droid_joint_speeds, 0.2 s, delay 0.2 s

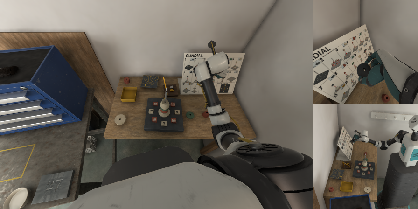R joints 21 30 106 -8 -97 93, 502 -475 239, 50 1 -87, 1 -100 0, 31, tips 15 15 124, 16 76 125, 6 45 63, -10 42 56, -22 42 51. Torso joints 437. Base. Camera 62 -23 679, 55 -14 -82, -25 -97 0

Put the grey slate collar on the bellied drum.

[-0.14, 0.34, 0.42, 1.05, 0.27, -0.57, 0.84, 0.000, 0.000, 0.000, 0.000, 0.000, 0.000, 0.000, 0.000, 0.000, 0.000, 0.000, 0.000, 0.000, 0.000, 0.000, 0.000, 0.000, 0.000, 0.00]
